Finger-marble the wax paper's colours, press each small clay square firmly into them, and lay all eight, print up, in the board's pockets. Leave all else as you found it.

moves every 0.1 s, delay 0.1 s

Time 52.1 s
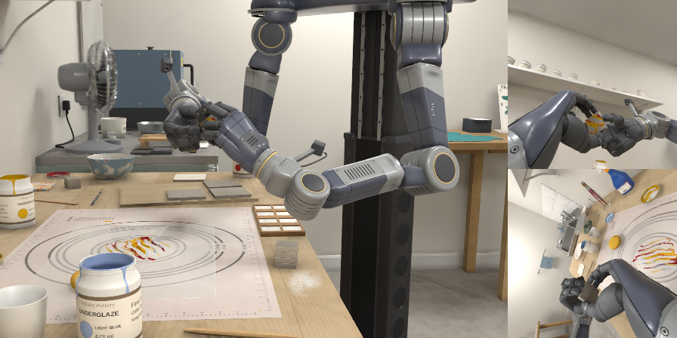C511 R476534523569500428436547439033t515523624i523571626m506570625r490543556l478542551e497559635 L479534520431500573535588533036t515479625i524428625m506428625r490460566l479461560e587557529

Lt500493499i499502500m500503500l500500499
Lt501487498i499505499m500505499r500500497l500500497
Lt501485497i500507499m500506498l501500497
Lm499506498r500500497
Lt501485497i499507499m499508498r500500497l501499497
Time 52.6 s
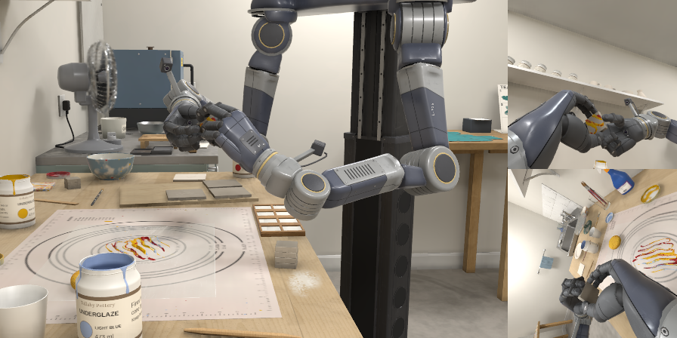C511 R476534523569500428436547439033t515523624i523571626m506570625r490543556l478542551e497559635 L479534521431500573535588533033t515478624i524429625m506430625r490460563l479461557e587557529

hold
Lr500500497l500500498
Lr500500497l500500498
hold
Lr500499498l500499498
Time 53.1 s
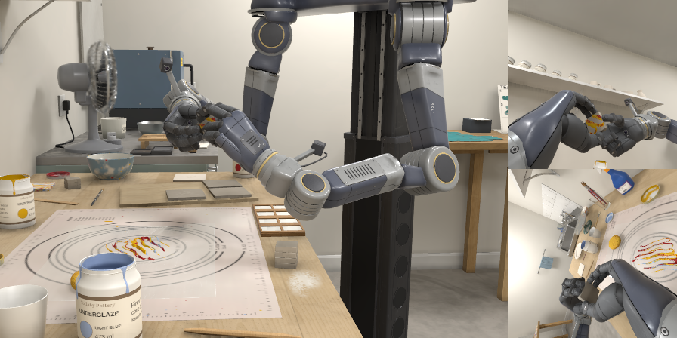C511 R476534523569500428436548439033t515523624i523571626m506570625r490543556l478542551e497559635 L479534521431500573535588533033t515478624i523429625m506430625r490460558l479460553e587557529

hold
Rt501508499i500496499m500496499
R500499502t500499500i500499500m500499500 Lt500485497r499499499l500499499
Rt500498500i500502500m500502500
Rt500498500i500503500m500503500
R497500505t500497500i500504500m500504500 L504499497r500499499l500499499
R491500511t500494500i500506500m500507500r500499502l500499501 L511500492
